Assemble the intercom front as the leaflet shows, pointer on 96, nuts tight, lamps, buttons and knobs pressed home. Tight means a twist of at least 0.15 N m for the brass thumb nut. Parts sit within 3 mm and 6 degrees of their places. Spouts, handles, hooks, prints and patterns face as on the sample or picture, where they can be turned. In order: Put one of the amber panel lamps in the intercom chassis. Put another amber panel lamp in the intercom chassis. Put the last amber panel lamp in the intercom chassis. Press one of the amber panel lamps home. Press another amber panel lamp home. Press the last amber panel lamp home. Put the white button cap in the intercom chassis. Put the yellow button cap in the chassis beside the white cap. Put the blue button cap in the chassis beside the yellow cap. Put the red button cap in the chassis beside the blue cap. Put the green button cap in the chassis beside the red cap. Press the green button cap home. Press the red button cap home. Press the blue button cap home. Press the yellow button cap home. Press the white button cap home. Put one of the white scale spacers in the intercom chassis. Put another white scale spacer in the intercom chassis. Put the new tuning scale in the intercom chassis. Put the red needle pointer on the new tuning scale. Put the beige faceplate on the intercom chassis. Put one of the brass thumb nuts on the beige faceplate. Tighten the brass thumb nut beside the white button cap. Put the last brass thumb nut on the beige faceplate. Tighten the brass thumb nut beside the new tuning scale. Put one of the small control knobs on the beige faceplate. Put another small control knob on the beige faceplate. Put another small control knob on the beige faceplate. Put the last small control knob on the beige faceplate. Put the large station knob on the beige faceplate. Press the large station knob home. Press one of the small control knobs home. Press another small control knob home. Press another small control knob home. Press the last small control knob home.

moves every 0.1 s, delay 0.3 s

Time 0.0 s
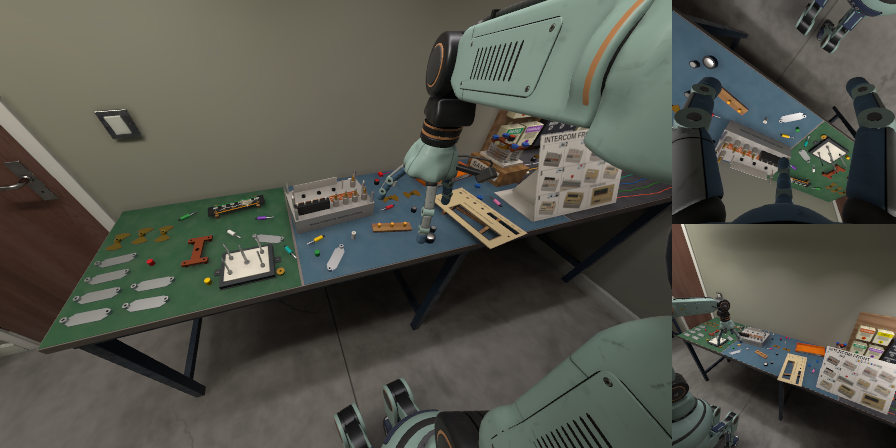C543 R544570344500600501408500461142t500418647i571541647m429541647e545503257 E477544

hold
R500498500
R500493500e500493500
R500486500e501486500
R500480501e501481500
R500476501e501480500
R500474500e501480499
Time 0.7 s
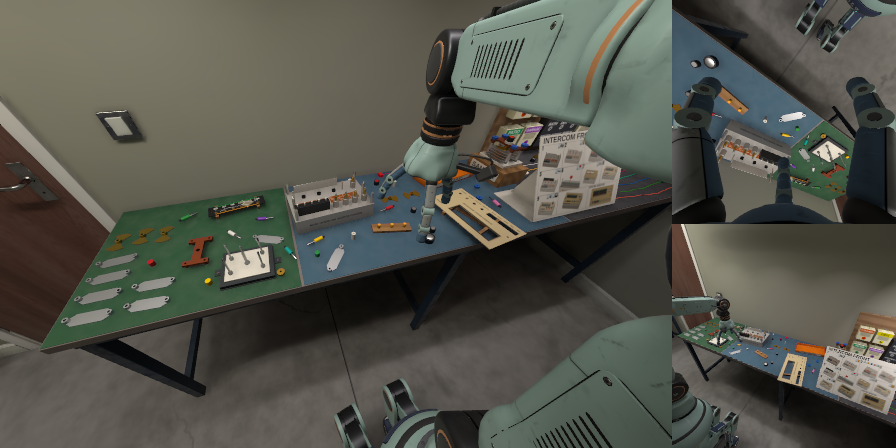C543 R544570344500600501408500461142t500418647i571541647m429541647e545504257 E477544

R500477500e500480499
R500480500e500480500
R500480501e500479500
R499480501e501479500
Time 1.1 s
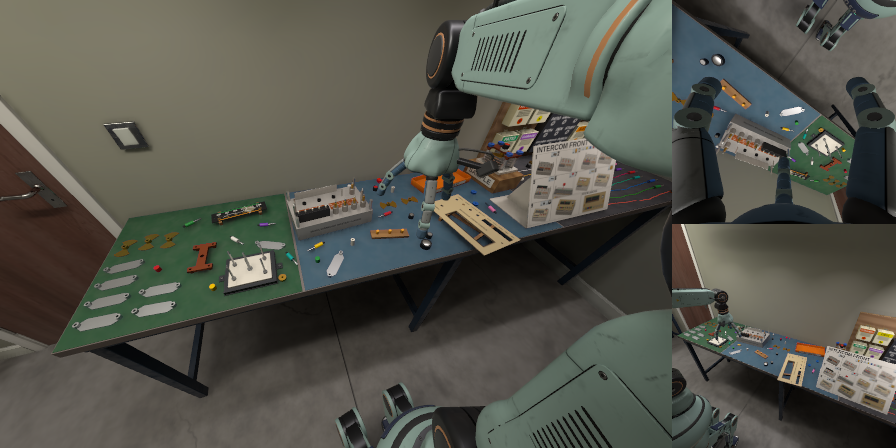C543 R544567345500600501408500461142t500418647i571541647m429541647e545504258 E477544

R499480500e501478499
R500480500501500500500e501477499
R500478501e501476499
R500479501e501476500
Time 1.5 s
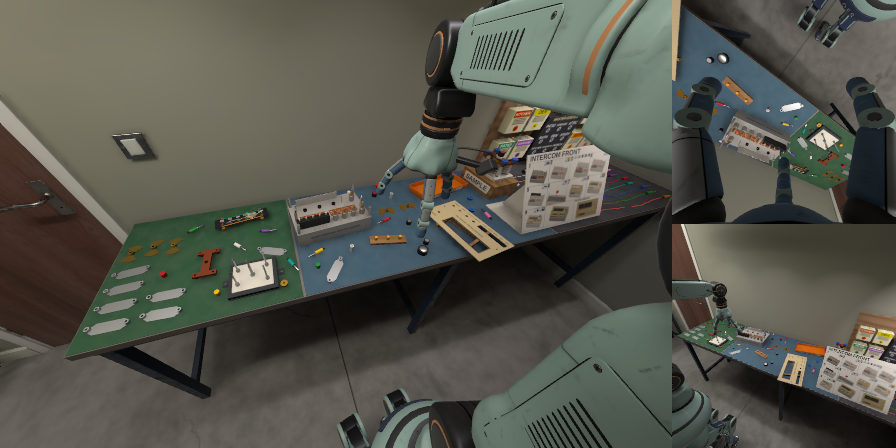C543 R544568346500600501408500461142t500418647i571541647m429541647e545504258 E477544

R500481500e501476501
R500485500499500500500e501477501
R500492499e501482502
R500499499
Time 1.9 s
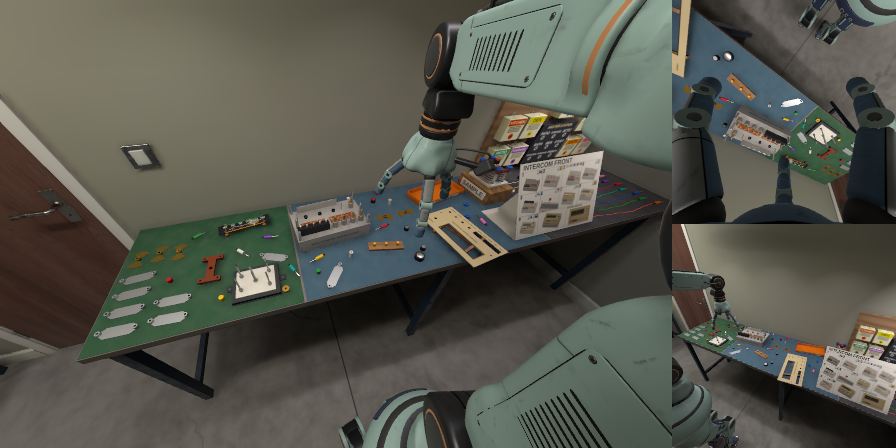C543 R544568346500600502408501461142t500418647i571541647m429541647e545504259 E477544

hold
hold
hold
R500498501500500500500
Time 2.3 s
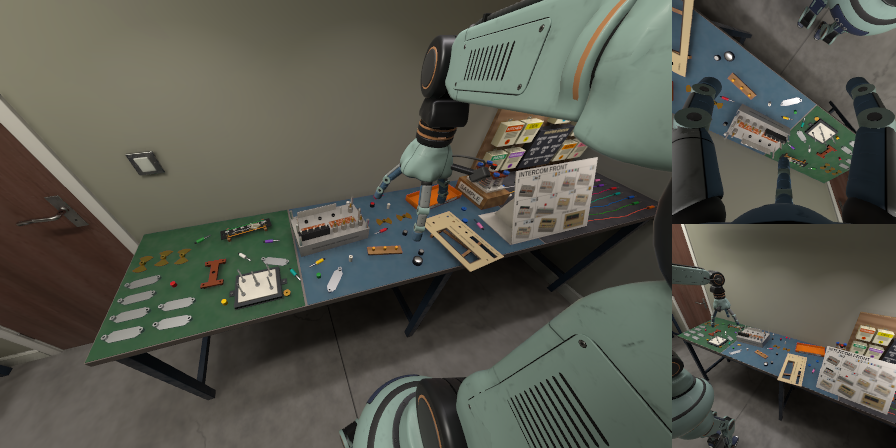C543 R544572346500600501408500461142t500418647i571541647m429541647e546502259 E477544

E503503
E520518
E546540
E566558
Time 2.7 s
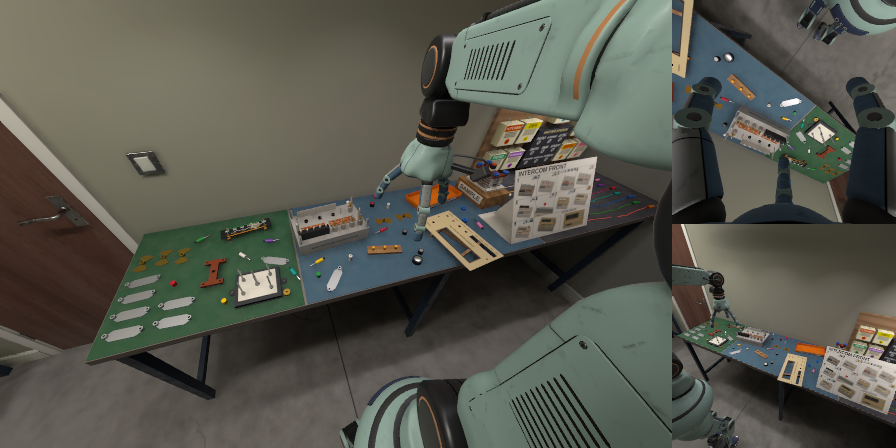C543 R544571346500600501408500461142t500418647i571541647m429541647e546502259 E477544

E567559
E547542
hold
hold
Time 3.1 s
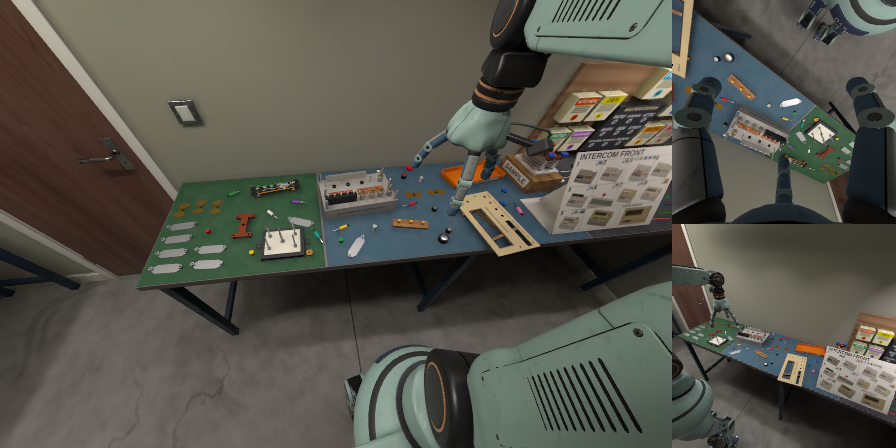C553 R565568339500600501402500479142t500418647i571541647m429541647e550499254 E488554

hold
hold
hold
hold
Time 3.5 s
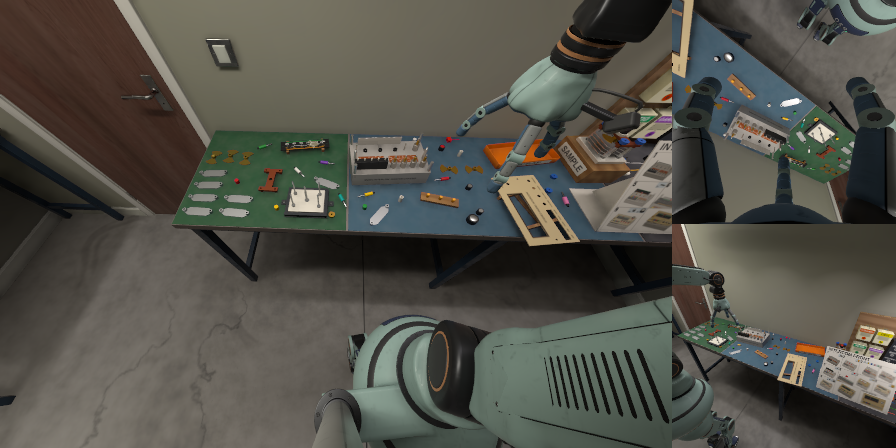C559 R577567333500600501400500491142t500418647i571541647m429541647e552498250 E495560

R501506499500499500500t500505500i495497500m505497500
R502515497500498500500t500512500i490494500m510494500
R503529495500497500500t500511500i490494500m510494500
R505541493500496500500t500509499i491495499m509495499
R507553491500494500500t500506500i491495500m509495500
R508560489500493500500t500505500i490495500m510495500
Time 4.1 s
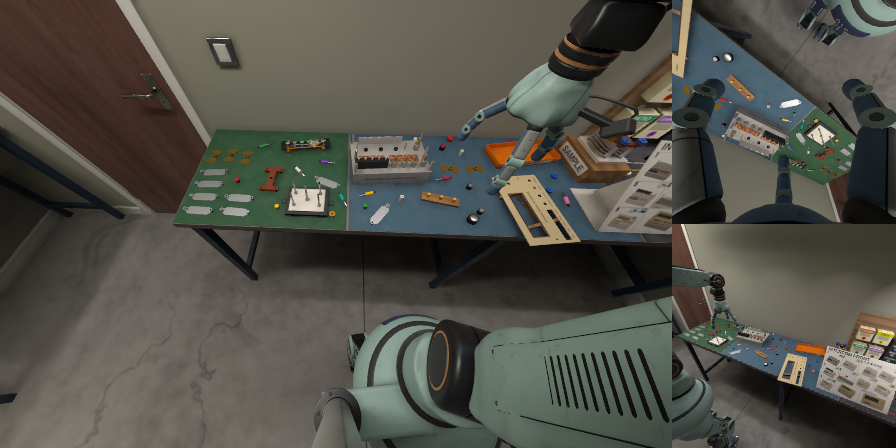C559 R578570333500600501401500490135t500424647i565538647m435537647e552498250 E495560

R508563489500493500500t500506500i490494500m510494500
R507561489500494500500t500507500i490494500m510494500
R506555490500494500500t500508500i490494500m510494500
R506546491500495499500t500508500i490494500m510494500
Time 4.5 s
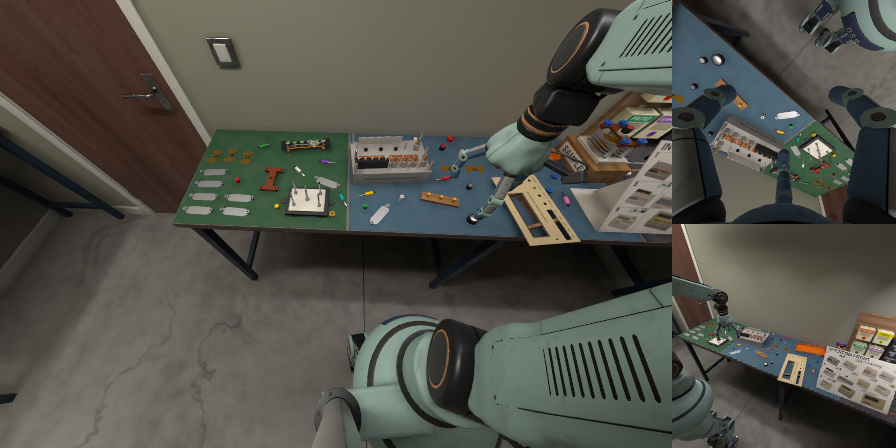C559 R580592329500600500402500481109t500435647i553531647m447531647e553498253 E495560

R504532494500497499500t500508500i490494500m510494500
R502520496500498500500t500509500i490494500m510494500
R501509498t500509500i489494500m511494500
Rt500511500i489494500m511494500
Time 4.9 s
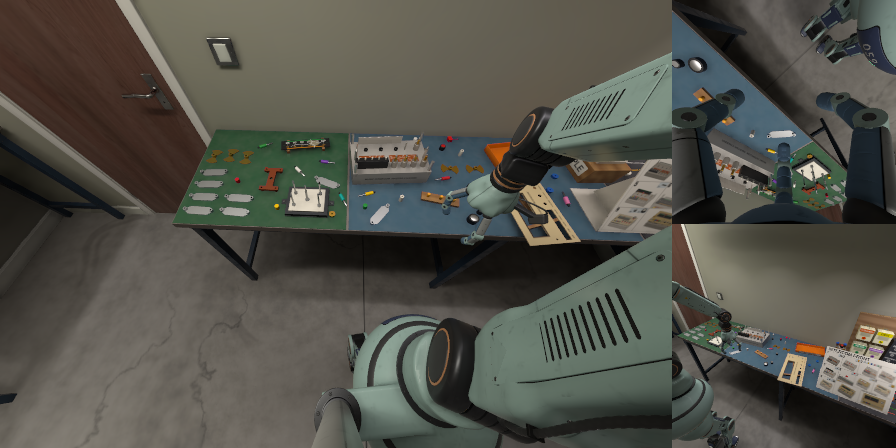C559 R583617325500600500404500473084t500444647i541524647m459524647e557499264 E495560

Rt500512500i489494500m511494500
Rt500512500i491495500m509495500
Rt500512500i495497500m505497500
Rt500513500i497498500m503498500 B503499499
